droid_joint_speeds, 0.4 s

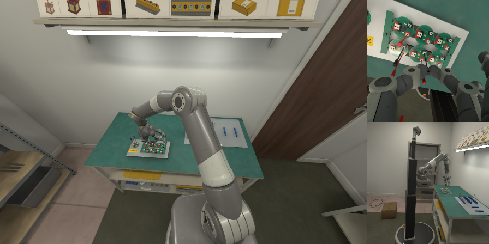R joints -12 49 32 89 -54 66 124, 573 311 147, 2 -11 -99, 9 -99 11, 0, tips 0 -12 174, 30 94 176, 0 10 177, -30 95 176. Torso joints 826. Base. Head -7 46. Camera 19 146 896, 69 -9 -72, -12 -99 0

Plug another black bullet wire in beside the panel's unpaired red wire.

[0.00, -0.04, 0.01, 0.01, 0.02, 0.03, -0.02, 0.96, 0.000, -0.048, 0.019, 0.000, 0.000, 0.000, 0.000, 0.076, 0.034, 0.000, 0.000, 0.000, 0.001, 0.000, 0.000, 0.000, 0.00, 0.00]
